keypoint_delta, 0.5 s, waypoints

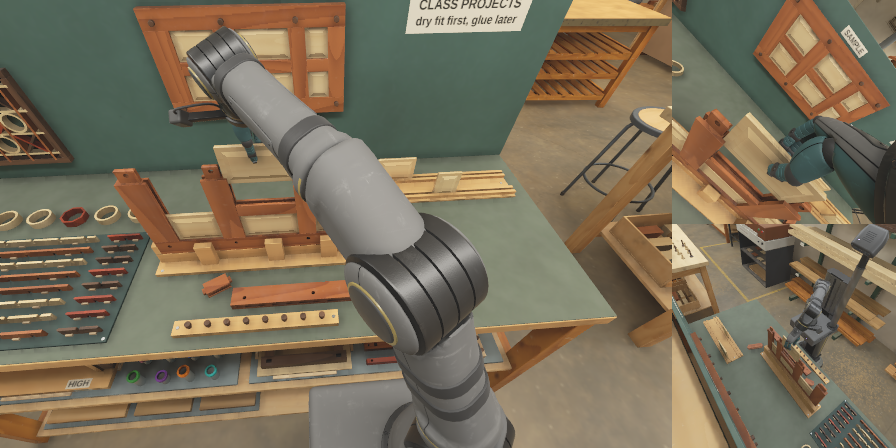R -149 331 472, 1 100 -1, -10 1 100, 10, tips 13 28 105, 19 51 105, 5 50 106. Base. Head -5 48. Camera 1493, 0 74 67, 100 0 0

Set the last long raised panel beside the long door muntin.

R500559499499500512500499492t501515495i499493498m499492496 B500500500 E499500
